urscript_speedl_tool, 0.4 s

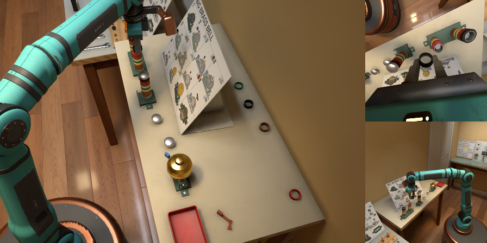R -161 797 905, 0 100 0, -10 0 99, 33. Camera 959, 0 81 58, 100 0 0

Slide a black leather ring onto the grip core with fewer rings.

speedl(in_tool([0.010, 0.049, 0.035, 0.00, -0.01, -0.10]), a=5)
rq_move(255)
